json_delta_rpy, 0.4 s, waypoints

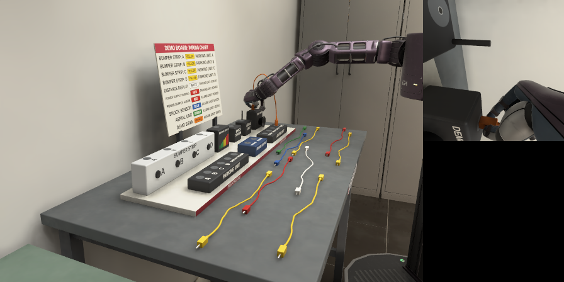R 597 -434 118, -32 -71 -63, 85 -50 14, 1, tips 10 30 104, 14 51 107, 6 37 53, -8 36 47, -18 35 43. Base. Camera 896 1206 396, -6 -96 -26, -100 6 -1

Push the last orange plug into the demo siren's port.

{"arm": {"position": {"x": 4.7, "y": 0.6, "z": 4.0}, "rotation": {"roll": 0.1, "pitch": 0.2, "yaw": 0.0}, "grip": 0.22, "thumb": {"thumb_x": 1.4, "thumb_y": -13.1, "thumb_z": 0.3}, "index": {"index_x": -1.1, "index_y": 10.5, "index_z": -1.3}, "middle": {"middle_x": 0.0, "middle_y": -1.5, "middle_z": 4.6}, "ring": {"ring_x": 0.0, "ring_y": -1.0, "ring_z": 4.0}, "little": {"little_x": 0.0, "little_y": -1.0, "little_z": 3.0}}, "base": {"forward": 0.1, "left": -0.2, "turn_left": 0.0}}
